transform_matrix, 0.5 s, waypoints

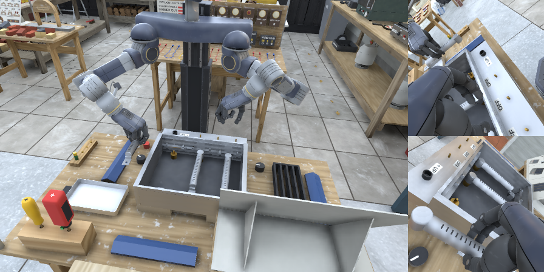R 511 -112 160, -1 -1 -100, 0 100 -1, 20, tips 15 27 124, 24 62 125, 7 62 125, -10 42 56, -22 42 51. L 400 222 223, 0 0 -100, 0 100 0, 35, tips 15 -22 124, 24 -72 125, 6 -72 125, -10 -40 66, -21 -39 59. Base. Camera 1217 229 761, -79 -10 -61, -15 99 4
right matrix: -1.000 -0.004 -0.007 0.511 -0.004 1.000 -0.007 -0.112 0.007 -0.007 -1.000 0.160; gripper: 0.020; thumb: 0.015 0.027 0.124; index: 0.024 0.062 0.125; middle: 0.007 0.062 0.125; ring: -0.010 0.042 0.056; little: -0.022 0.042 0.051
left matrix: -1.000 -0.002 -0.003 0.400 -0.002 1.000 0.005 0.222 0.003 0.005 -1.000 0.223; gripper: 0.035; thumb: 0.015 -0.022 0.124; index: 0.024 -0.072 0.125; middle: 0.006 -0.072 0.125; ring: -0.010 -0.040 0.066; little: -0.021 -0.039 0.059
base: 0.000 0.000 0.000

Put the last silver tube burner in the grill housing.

right matrix: -1.000 -0.004 -0.003 0.542 -0.004 1.000 -0.003 -0.005 0.003 -0.003 -1.000 0.185; gripper: 0.005; thumb: 0.017 0.045 0.119; index: 0.023 0.053 0.122; middle: 0.006 0.054 0.122; ring: -0.010 0.042 0.057
left matrix: -1.000 -0.002 -0.003 0.400 -0.002 1.000 0.004 0.222 0.003 0.004 -1.000 0.223; thumb: 0.015 -0.023 0.124
